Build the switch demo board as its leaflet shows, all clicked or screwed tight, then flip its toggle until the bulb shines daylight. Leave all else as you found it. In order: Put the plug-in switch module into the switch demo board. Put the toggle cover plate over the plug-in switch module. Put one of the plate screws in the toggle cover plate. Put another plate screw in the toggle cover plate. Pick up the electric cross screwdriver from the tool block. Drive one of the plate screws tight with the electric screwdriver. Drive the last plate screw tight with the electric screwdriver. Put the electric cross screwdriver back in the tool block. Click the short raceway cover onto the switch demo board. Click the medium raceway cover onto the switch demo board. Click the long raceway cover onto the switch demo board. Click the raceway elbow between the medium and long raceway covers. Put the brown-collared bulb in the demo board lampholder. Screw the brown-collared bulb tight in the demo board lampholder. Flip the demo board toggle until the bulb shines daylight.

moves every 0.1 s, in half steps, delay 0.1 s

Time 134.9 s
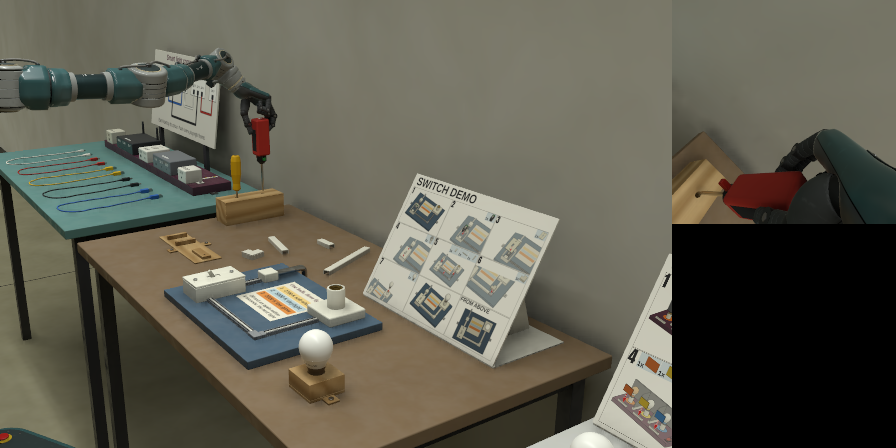C518 R448608826520593469582501557035t525517624i521567626m507566625r490543556l478542550e383566750

R494496496
R492494492
R492494492
hold
hold
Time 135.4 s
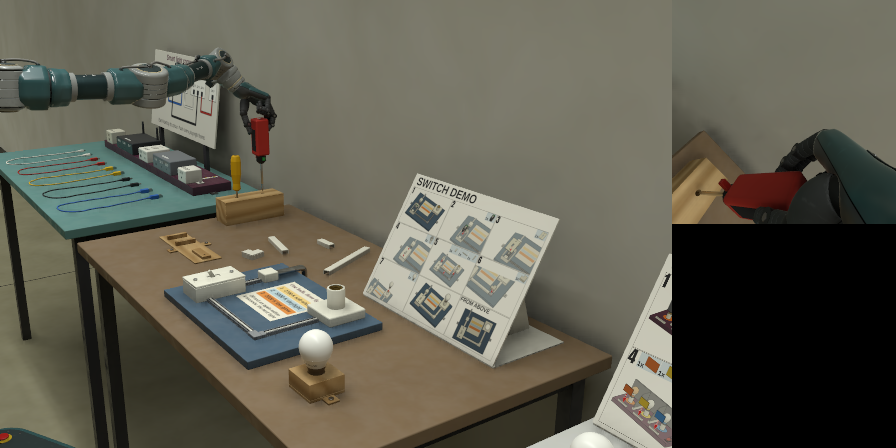C518 R447608825520593470582501557035t525517624i521567626m507566625r490543556l478542550e384566749

hold
R494500498
R494506498
R494512498
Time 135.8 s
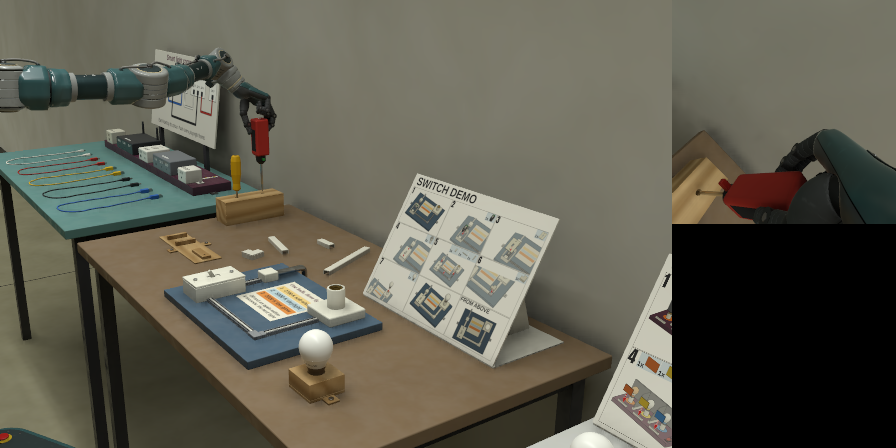C518 R447609825520593469582501557035t525517624i521567626m507566625r490543556l478542550e384567749

R496512498
R496512498
R494510498
hold
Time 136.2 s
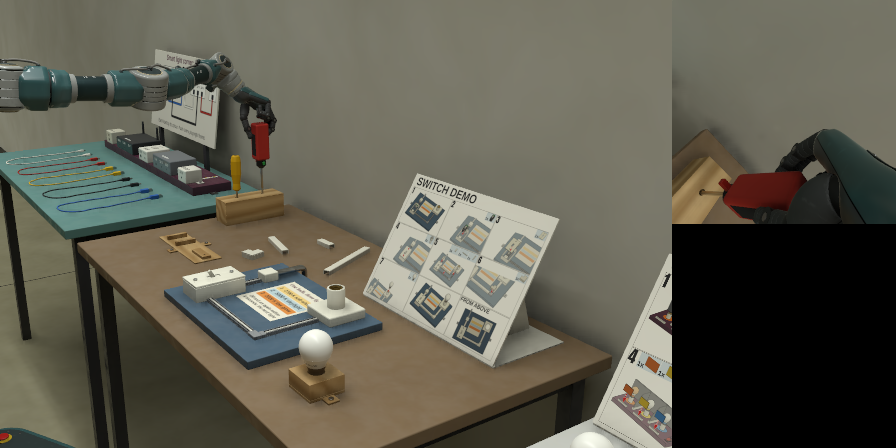C518 R447612825520593469582501557035t525517624i521567626m507566625r490543556l478542550e383568749

hold
hold
R496502500498498500500
R496512502498496500500
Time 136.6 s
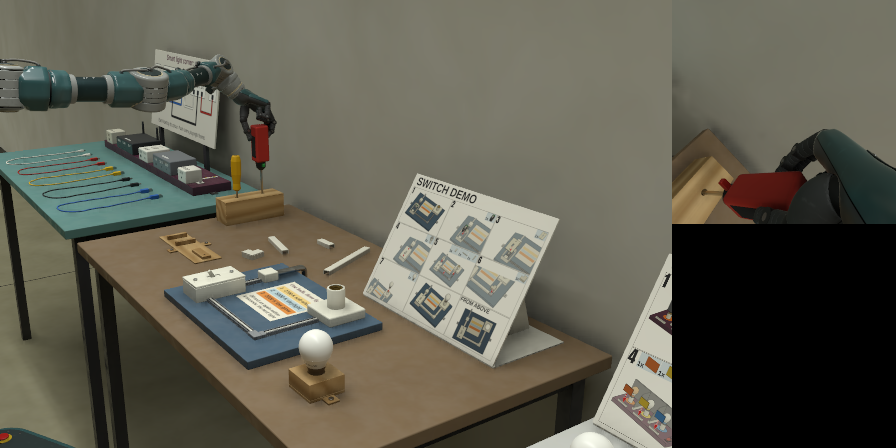C518 R447613825520593469582501557035t525517624i521567626m507566625r490543556l478542550e383569749

R494528502498496500500
R494538500
R494538500
R494534498
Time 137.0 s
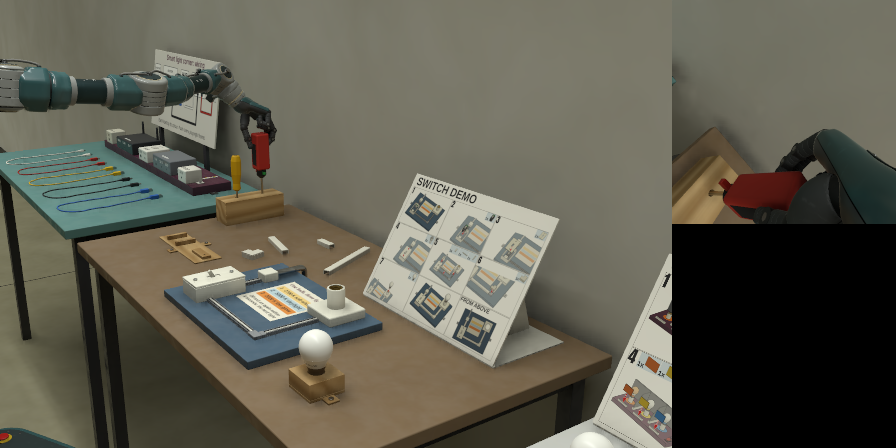C518 R447620826521593469581502559035t525517624i521567626m507566625r490543556l478542550e382571750

R494520498
R494510498t499548480i500474490m498479490
R496500498
hold
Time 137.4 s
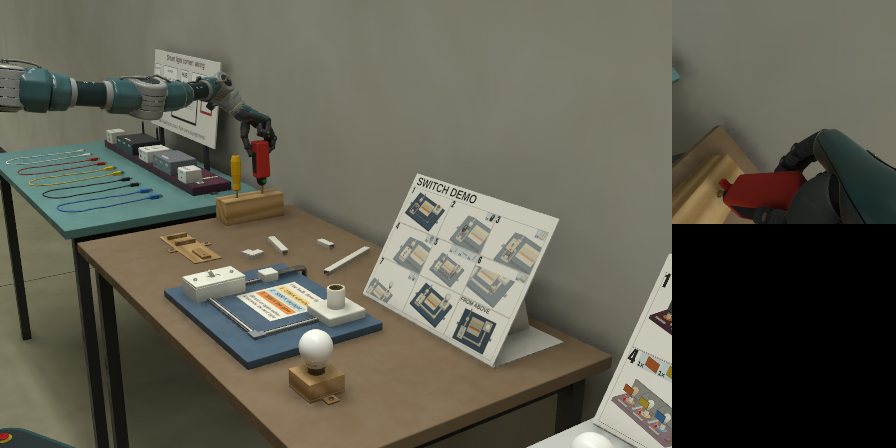C518 R447625826521593469581502559035t525517624i525567626m503566625r490543556l478542550e381574751

Ri497476491m501481491
hold
R494496498t498539488i497482494m502486494
Rt499514498i498494498m501495498
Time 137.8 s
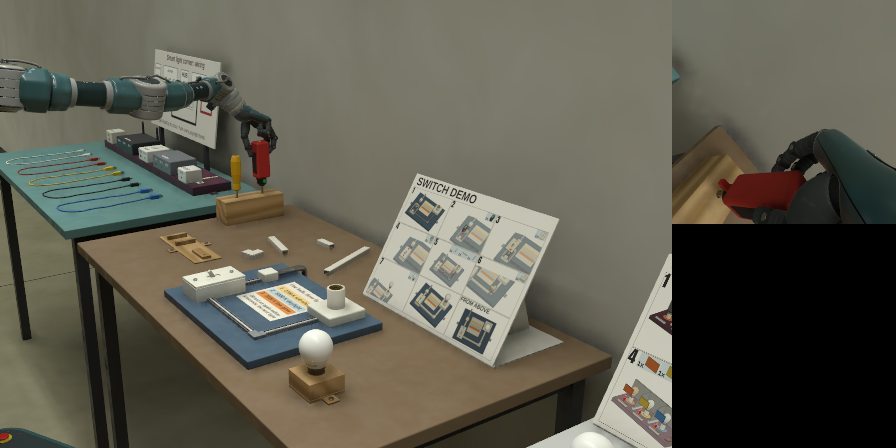C518 R447625826521593469581502559035t526517624i526567626m503566625r490543556l478542550e381574751

Rt500499500i499500500m499500500
Rt500499500i500501500m499501500
Rt500499500i500502500m499502500
Rt499499500i500502500m499502500
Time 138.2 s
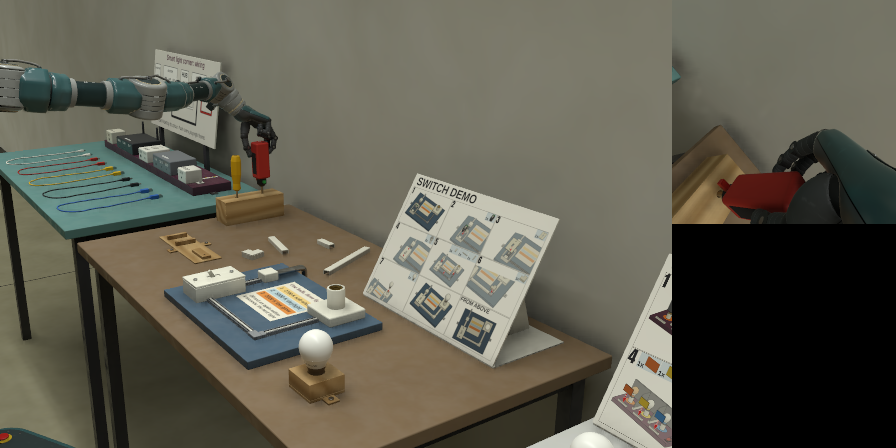C518 R447625826521593469581502559040t526514624i525569626m503568625r490543556l478542550e381574751

Rt498497499i500506499m500505499r500499502l500499501
Rt493495500i499511499m501510500r500497503l501497503
Rt492492500i499515499m502515500r500498506l500499504
Rt492494500m503514500r500499504l501498506
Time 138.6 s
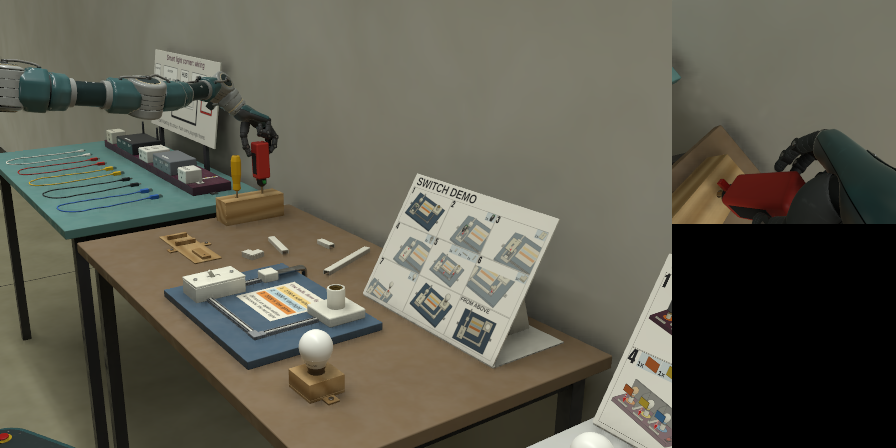C518 R447625826521593469581502559051t522510624i525577626m503575625r490541558l478540552e381574751

Rt495497500r500500503
Rt497500500r500500502l500500503
Rr500500502l500500502
Rt499501500r500500502
Rr500500502
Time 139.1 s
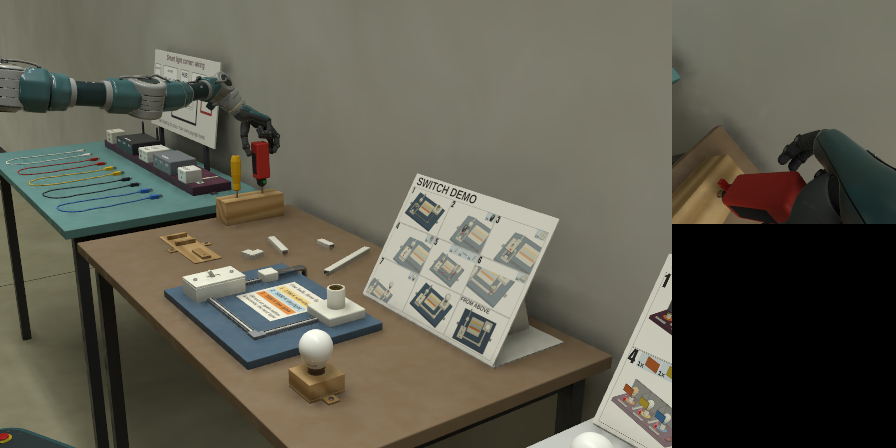C518 R447625826521593469581502559065t515507624i524586625m506587625r490540563l478539558e381574751

Rr500500502l501500501
Rr500500502
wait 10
R494492498
R494486500
R494476500
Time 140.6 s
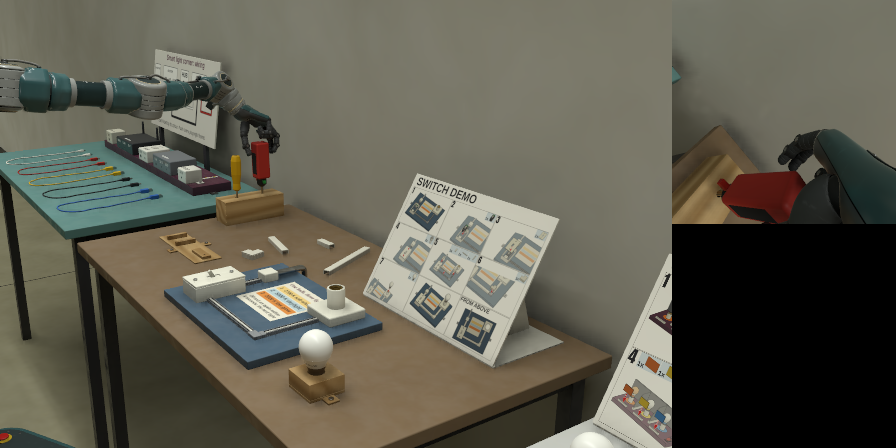C518 R447624826521593469581502559065t515507624i524586625m506587625r490540566l479539559e381574751

R492466502
R490456503
R490448507
R490444507
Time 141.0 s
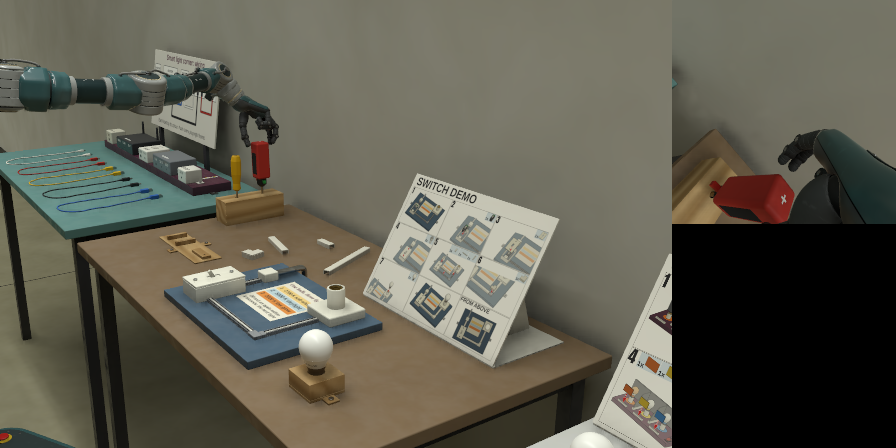C518 R446617828521593469581502559065t515507624i524586625m506587625r490540566l479539559e381571751

R490444507
R490456503
R492470502e493480512
R496484498e494488508
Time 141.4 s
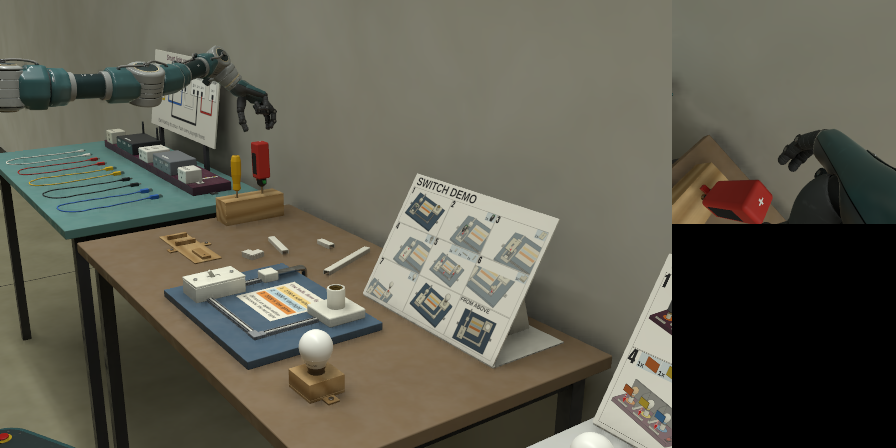C518 R445606829521593469581502559065t515507624i524586625m506587625r490540566l479539559e381566753

Re496492508
hold
R496498498
hold
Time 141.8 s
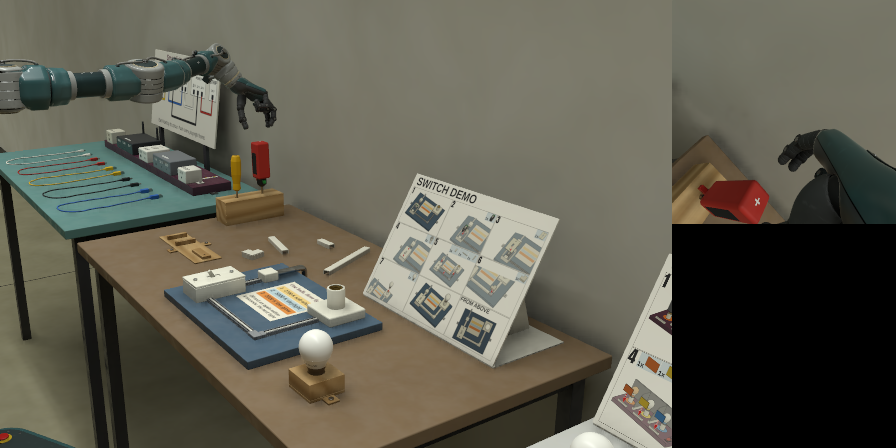C518 R445605829521593469581502559065t515507624i524586625m506587625r490540566l479539559e381564753

Rt500498501i499503501m500495499
Rt500493501i496510501m499479491
Rt500486500i494516500m499461469
Rt500484498i493515498m500464460
Rt500488498i495510498m501479461
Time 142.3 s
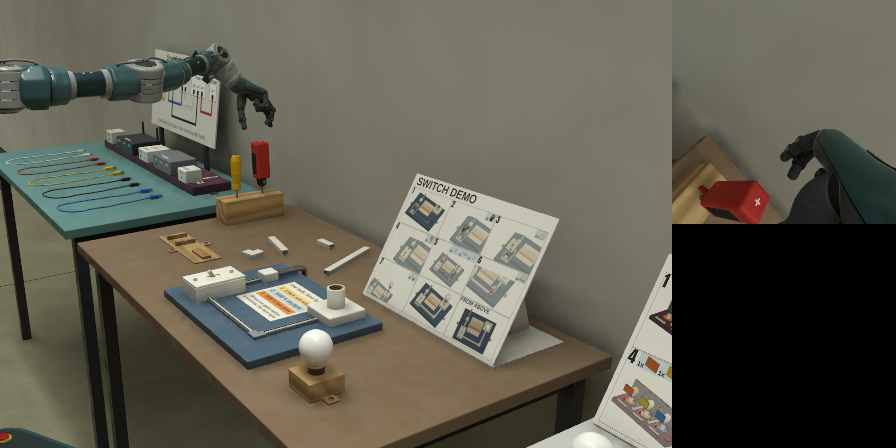C518 R445605830521593469581502559066t515500625i521596626m505565615r490540566l479539559e380564753

hold
hold
Rm500500496
R494498496t500502501i499497501m500500498
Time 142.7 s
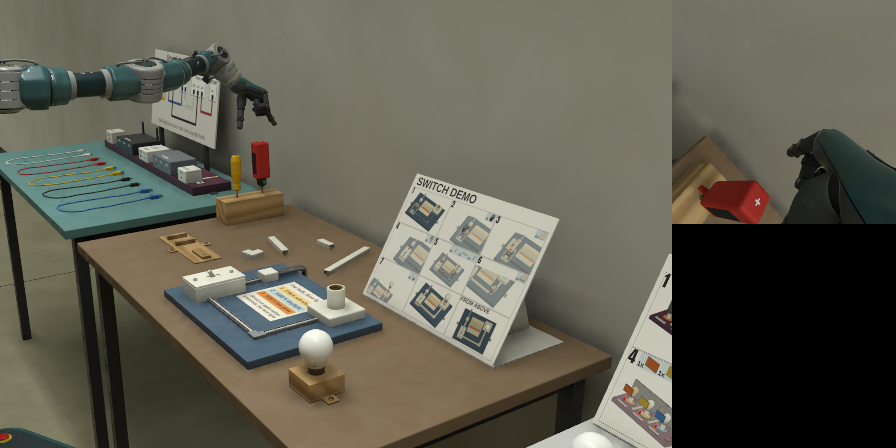C518 R445605830521593469581502559071t515488623i516604624m506544576r490540566l479539559e380564753

R488498491506500504500t500508501i499492501
R479498483514500509500t500511501i499488501
R468496470523500515500t500514501i500488500
R454496459535500524500i500490500
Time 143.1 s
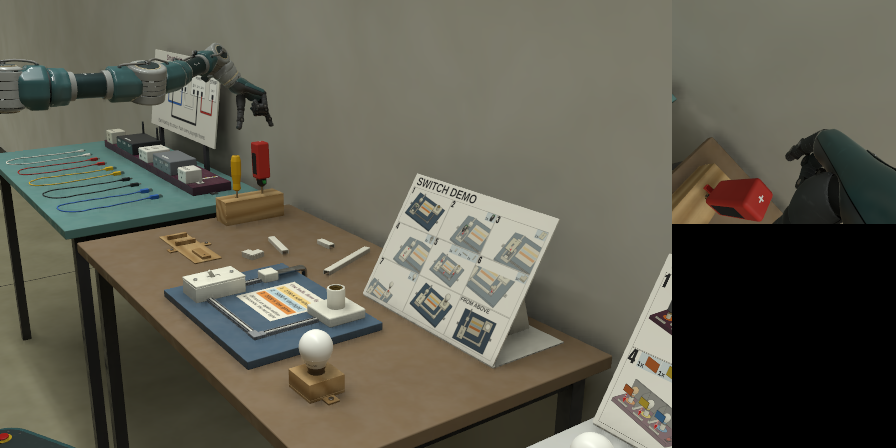C518 R443605828518595473581501559062t515493624i515596626m506544574r490540566l479539559e384565748

R447496451542500531500t500505499i500489500
R441498448544500533500t500502498i500488500
R439506448546502533500t500507499i500489500
R439516450546502533500t500511500i500489500
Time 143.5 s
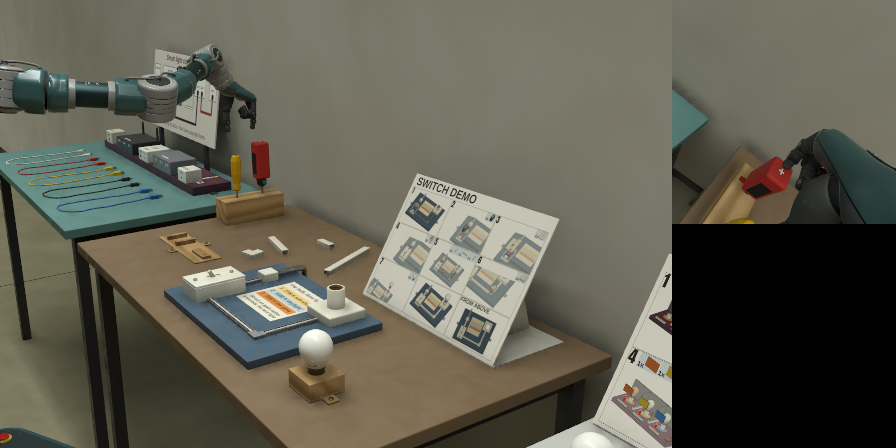C518 R432606820498600501581501559044t515504625i515582626m506544574r490540566l479539559e395572723

R443526455542500533500t500512500i500495500
R448532461538500530500t500511500i500496500
R460526470529500524500t500501500i500498500
R473518480519500515500t501509499i502486497m500500499r500500499l500500499
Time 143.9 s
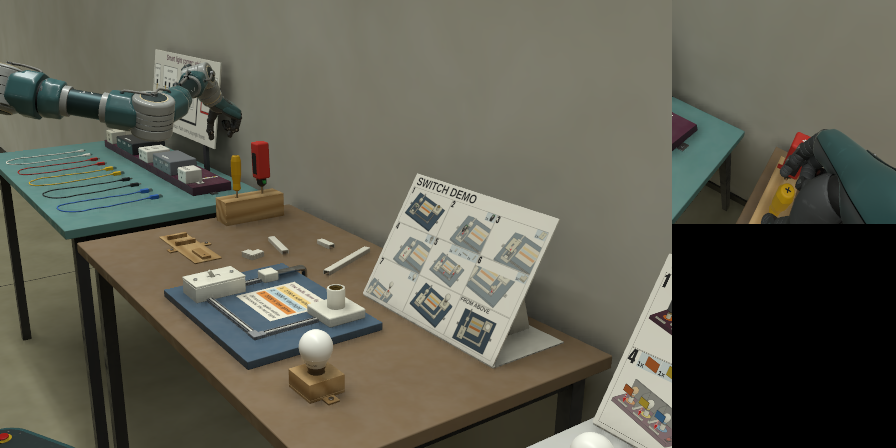C518 R419611811476592532581500559027t515517624i515573626m506544574r490540566l479539559e396577698

R484510491510500507500t500501500i500499500m500500501r500500501l500500501
R492502498504500502500t500504500
Rm500500501r500500501l500500501
hold
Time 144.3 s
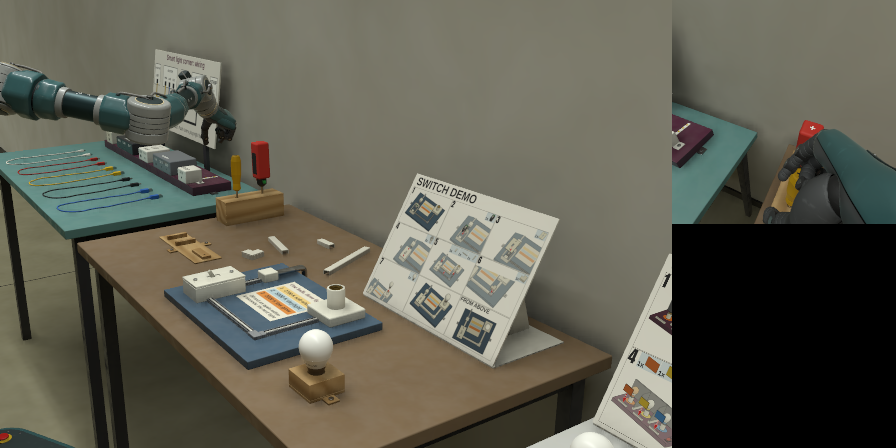C518 R416613809470587540581501559020t515521624i516569625m506543575r490540566l479539560e396577692

Rt500501500
hold
R498500500
R500500502
hold
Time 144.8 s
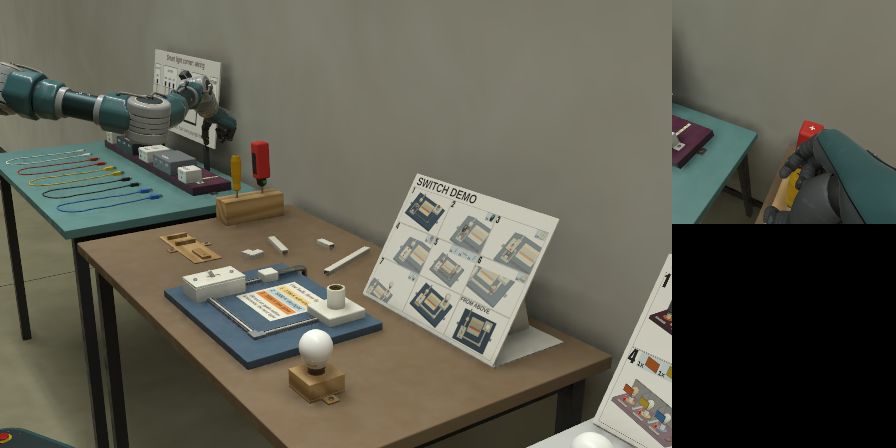C518 R416613809470587540581501559020t515522624i515571626m506544575r490540566l479539560e396577692

hold
hold
B500499500
B499496500
B498491500
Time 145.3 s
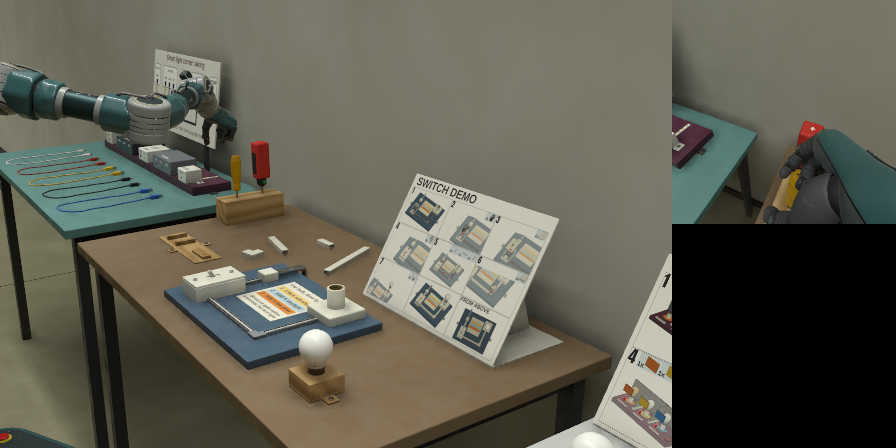C518 R416613809470587540581501559020t515522624i515571626m506544575r490540566l479539560e396577692

B497487500
B497482500
B496478500
B495474500
